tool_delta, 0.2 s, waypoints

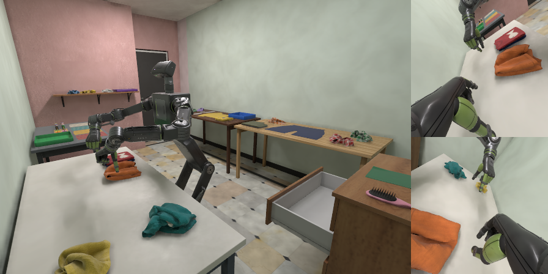R -676 415 1175, 1 100 -9, 29 -9 -95, 9, tips 15 30 124, 15 64 125, 7 43 74, -10 40 66, -22 39 59. L -495 413 941, -8 100 4, 83 9 -54, 71, tips 15 12 123, 15 -105 124, 6 -44 74, -10 -40 67, -21 -39 60. Base. Camera 1370, -1 27 96, 100 2 0

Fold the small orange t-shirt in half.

R505493500500500500507t500495500i500505500m500500500r500500500l500500500 L508498502500500500483t500489501i500516501m500500500r500500499l500500499 B500500500
